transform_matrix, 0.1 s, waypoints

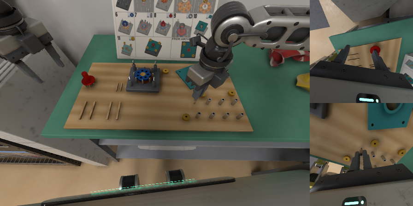R 350 -174 64, 0 0 -100, 48 -88 0, 11. L 438 276 127, 0 1 -100, 85 -53 0, 67. Base. Head -6 56. Camera 111 -8 390, 56 -6 -83, -11 -99 0
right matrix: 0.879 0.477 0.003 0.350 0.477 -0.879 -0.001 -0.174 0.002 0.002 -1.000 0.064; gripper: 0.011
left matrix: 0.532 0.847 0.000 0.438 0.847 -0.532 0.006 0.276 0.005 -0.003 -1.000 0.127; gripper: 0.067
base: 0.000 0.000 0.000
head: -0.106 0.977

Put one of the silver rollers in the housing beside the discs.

right matrix: 0.879 0.478 0.002 0.395 0.478 -0.879 -0.001 -0.128 0.001 0.002 -1.000 0.104; gripper: 0.000
left matrix: 0.532 0.847 -0.004 0.438 0.847 -0.532 0.008 0.276 0.005 -0.008 -1.000 0.127; gripper: 0.066
head: -0.115 0.971
